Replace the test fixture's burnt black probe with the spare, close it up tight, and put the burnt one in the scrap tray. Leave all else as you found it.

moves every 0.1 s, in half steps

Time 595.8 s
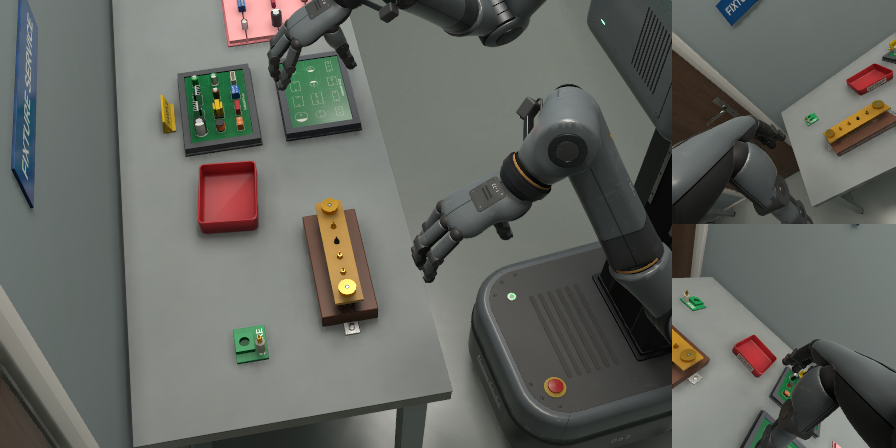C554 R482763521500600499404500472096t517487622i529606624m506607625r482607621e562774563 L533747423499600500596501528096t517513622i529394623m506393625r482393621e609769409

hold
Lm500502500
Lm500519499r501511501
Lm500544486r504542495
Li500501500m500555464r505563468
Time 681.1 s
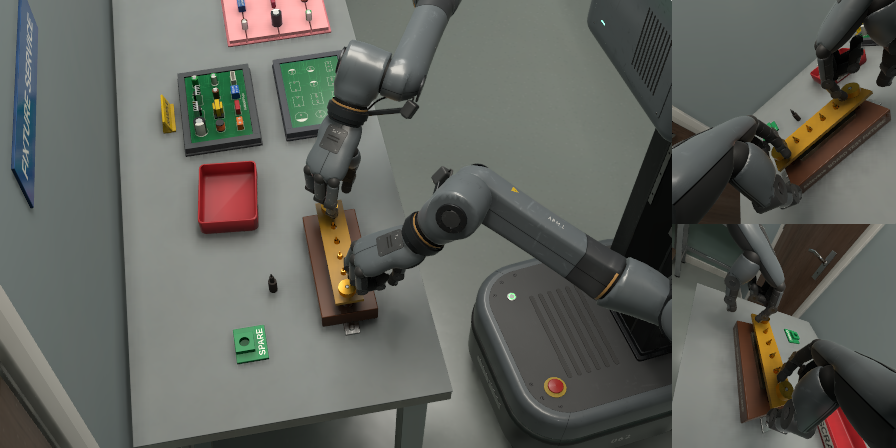C554 R490793479498600496448496415024t517518623i526573625m506544574r487540566e546757580 L504793440495600500599505509023t517482624i526427625m506456575r487460567e611771410

R496476499i500500499 L472474495500498500500i501492500
R486482493i501504500 L458484488
R477492488i501504501 L455494485i500501500
R475498487i500504501 L459500484i500503500
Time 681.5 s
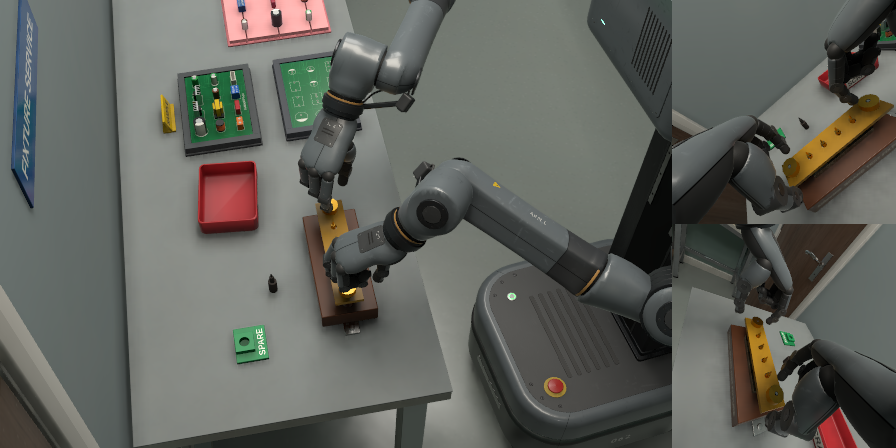C554 R487790478498600496448496415028t517515623i526575624m506544574r487540566e544756578 L496789438496600500599504510030t517485624i527420625m506456575r487460567e604769410

R486500491 L476500490
hold
hold
hold
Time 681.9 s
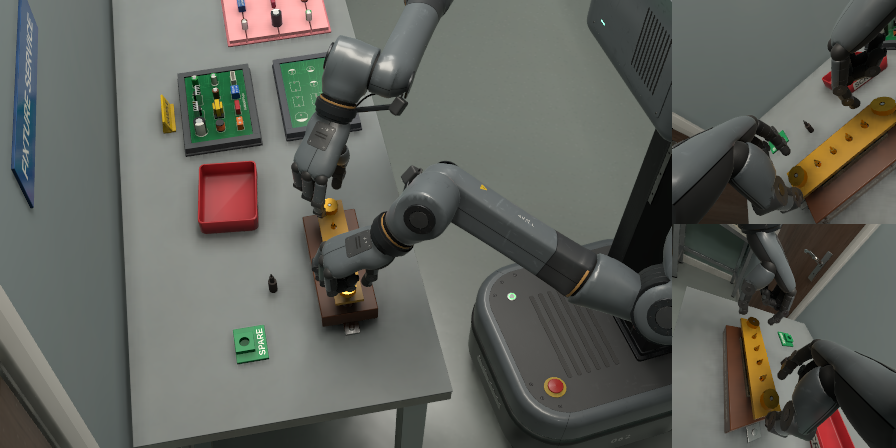C554 R485790477498600496448496415029t517515623i526577625m506544574r487540566e543755576 L493789436496600500599504510029t517485624i526423625m506456575r487460567e602768410

hold
hold
R498500499
R498500499
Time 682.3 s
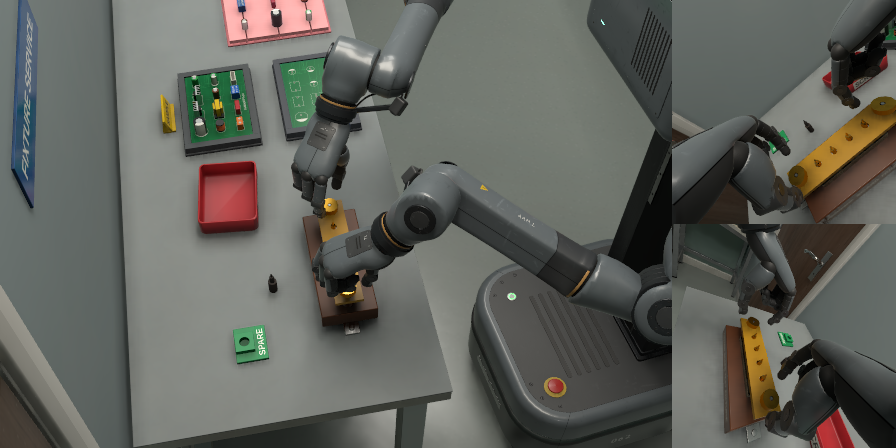C554 R485790477498600496448496415029t517515623i526577625m506544574r487540566e543755576 L493789436496600500599504510029t517485624i526423625m506456575r487460567e602768410

hold
hold
R503508499t500506500i500495500 L502508501t500495500i500505500
R503514499 L502514501
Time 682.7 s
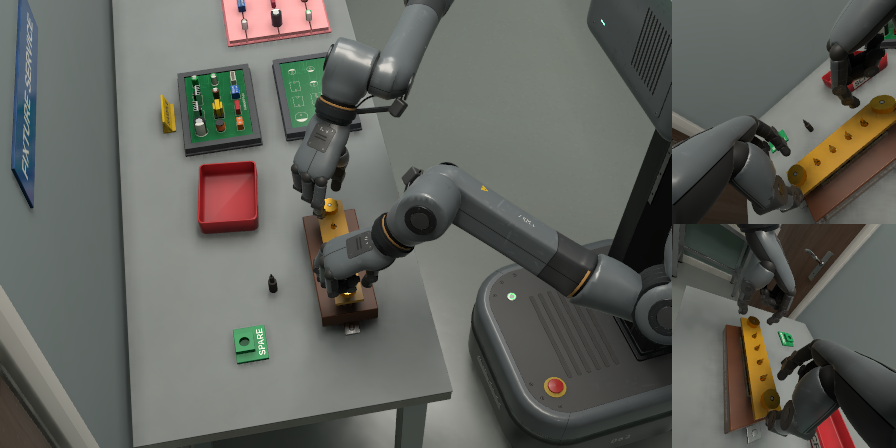C554 R485791477498600496448496415025t517518623i526575625m506544574r487540566e543756576 L493791436496600500599504510025t517483624i526425625m506456575r487460567e602768410

R502518501i500495500 L502516501t500495500i500505500
R500518500t500504500i500495500 L500516500t500496500i500505500
R500516500t500503500i500495500 L500514500t500496500i500505500
R502514501t500503500i500494500 L500512500t500496500i500505500
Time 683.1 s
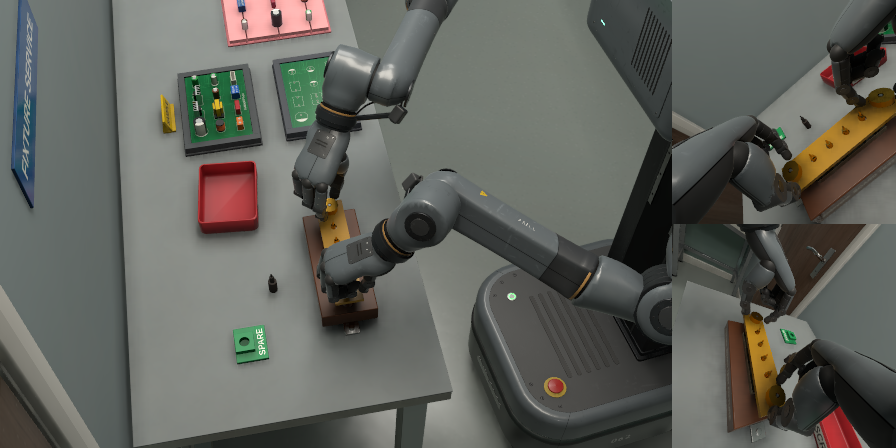C554 R485794477498600496448496415017t517523623i525568625m506544574r487540566e544757576 L493794436496600500599504510017t517478624i525432625m506456575r487460567e603769411

Rt500503500i500494500 Lt500495500i500505500
Rt500504500i500494500 Lt500495500i500505500
Rt500504500i500499500 Lt500495500i500503500
Rt500507499i499492498 Lt500493498i499507498
Rt502521494i498478491m500500497r500501498 Lt502479493i498521492m500500498r500500498
Rt503526491i498473488r500500497 Lt504467486i497533484m500500497r500500497
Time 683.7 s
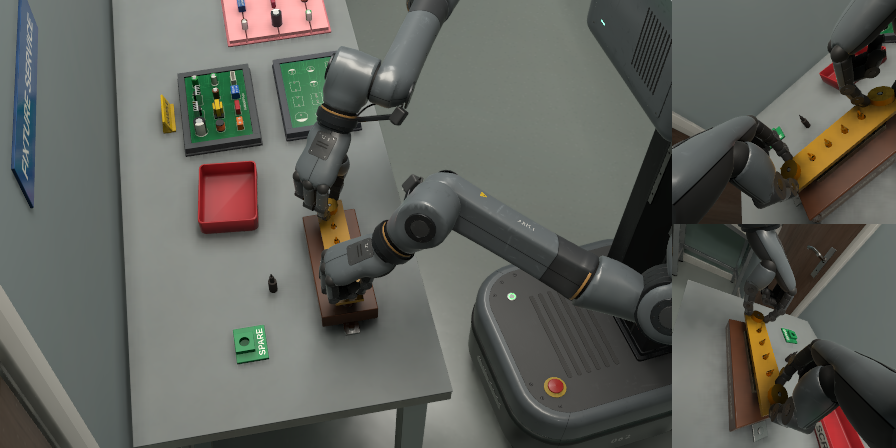C554 R485795477498600496448496415011t516526623i525564625m506544574r487540566e544757576 L493794436496600500599504510010t516473623i525436625m506456574r487460566e603769411

Rt503519494i499480492m500500497r500500497 Lt505464484i497535481m500500497r500500497
Rt503515496i498483494m500500497r500500497 Lt506464484i497536481m500500497r500500497
Rm500500497r500500497 Lm500500497r500500497
R500500500500502500500m500500497r500500497 L500498500500504500500m500500497r500500497
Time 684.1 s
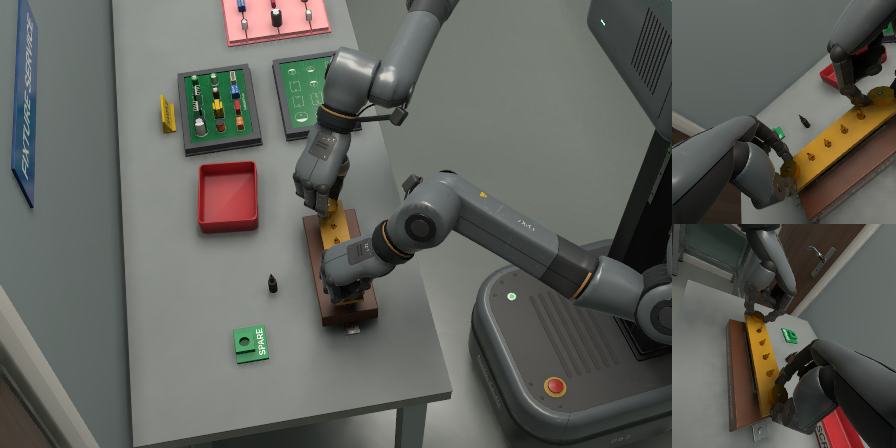C554 R485795477498600496448496415011t516526623i525563625m506544570r487540562e544757576 L493794436496600500599504510009t515471623i525436625m506456570r487460562e603769411

R500500500500516500500 L500500500500518500500m500500497r500500497
R500498500500530500500t504515496m500500497r500501497 L498500499500532500500
R499498502499538502500 L498498499500538500500m500500497r500499497
R499498502499540502500t505518495i498481493m500500497r500501498 L500498500500538500500
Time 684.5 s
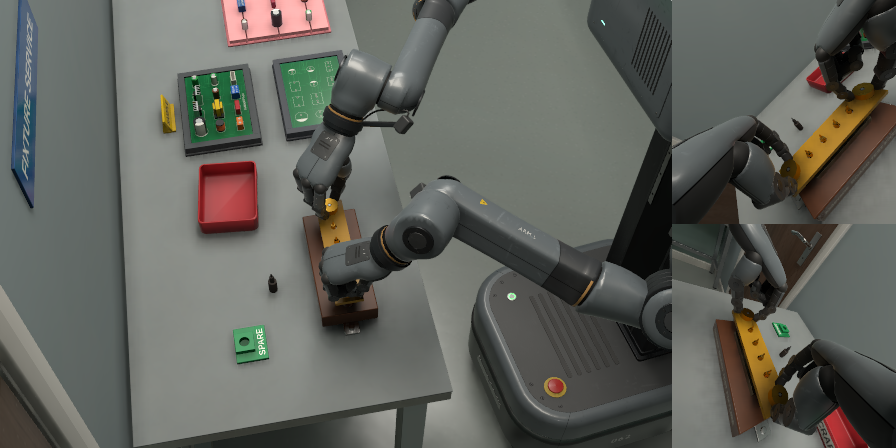C554 R485795477497600497433496426011t514526623i525563625m506544566r487541558e547760574 L493794436496600500600504491009t516472623i525436625m506456567r487460559e603766407

R499498502500540500500t506522494i498478491r500501498 L500498500500524500500t506464484m500500497
R502498501500538500500t507526492i498475489m500501498 Li497536480m500499498r500499499
R503498499499538502500t508529489i498472486r500501499
R503498499501536503500t509532488i498469484
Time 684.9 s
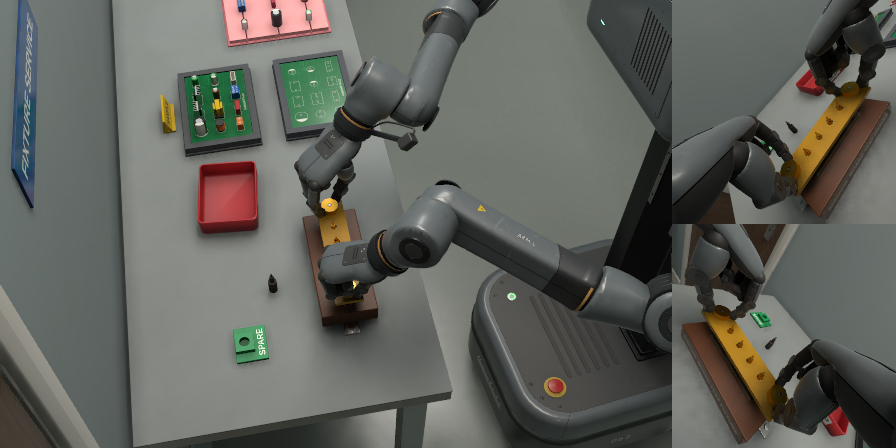C554 R485795477496600497414496448010t513527623i525562625m506545564r486542556e550765570 L493794436496600501598504481009t517472623i525436625m506455564r487458557e603765405

R503498499502522501500t510536485i497467481
R502498501500508500500t511535485
hold
Rt513535485
